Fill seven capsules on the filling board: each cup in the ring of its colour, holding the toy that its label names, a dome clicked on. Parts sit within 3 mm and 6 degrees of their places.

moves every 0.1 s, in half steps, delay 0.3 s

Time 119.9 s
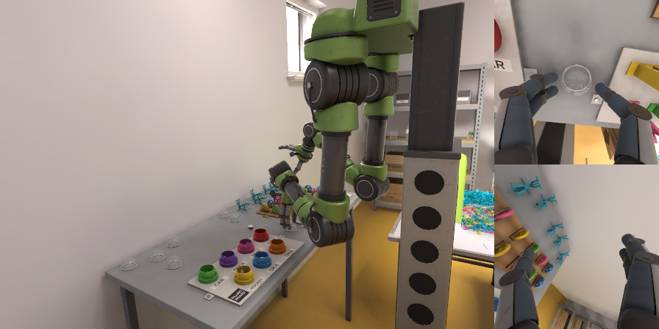C512 R544573614445544571473410534126t500425646i512574647m488574647e613584526 L535622535500600499553501585054t500536645i512465647m488465647e550584440

Lt500495500i500505500m500505500
Lt500501500i500501500m500505500
Lt500499500i500502500m500502500
Lt500494499i500505499m500504499
Lt500488497i500508498m500506498
L500490498t500488497i500508498m500507498
L500472498t500488497i500509498m500508498
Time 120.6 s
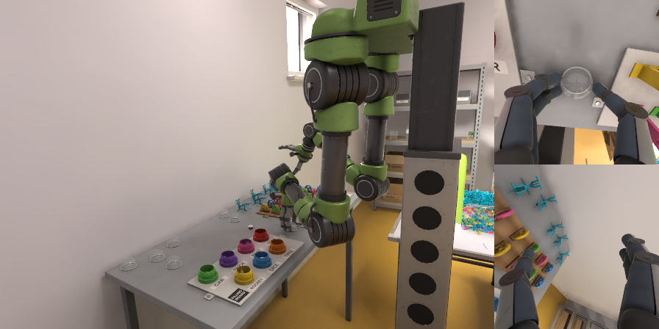C512 R544573614445544571473410534126t500425646i512574647m488574647e613584526 L535623535500600500553500585044t500532645i512470647m488472647e550584439

L497444489t500490498m500509498
L490418473500498500500
L479414443i500509498
L466428413500496500500
L458454388
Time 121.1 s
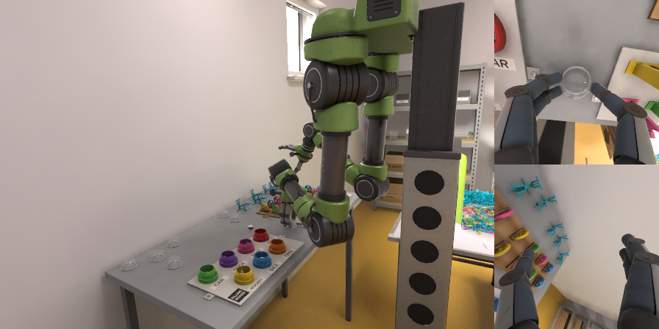C512 R544573614445544571473410534126t500425646i512574647m488574647e613584526 L535617535500600500553500585040t500529645i512471647m488472647e550584440

L452476377500496500500
L449492372
L449500372500496500500
L454508379
L460516395
